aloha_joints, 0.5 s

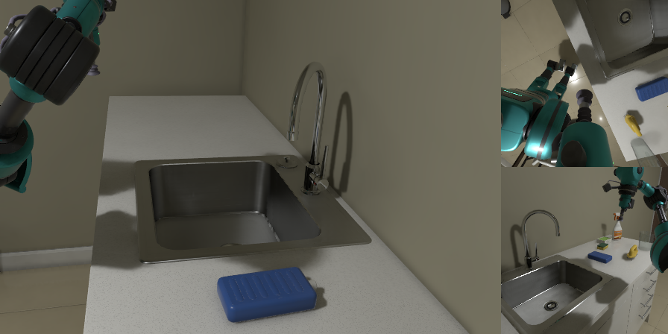R joints 31 130 27 107 -40 95 -2, 271 -224 1256, 17 9 -98, 55 -83 2, 40. Torso joints 427. Camera -330 -916 1444, 80 45 -38, 51 -86 6
[0.546, 2.265, 0.478, 1.874, -0.691, 1.661, -0.032, 1.00, 0.427]

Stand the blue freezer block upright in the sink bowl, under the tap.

[0.530, 2.130, 0.221, 1.606, -0.831, 1.603, 0.460, 1.00, 0.427]
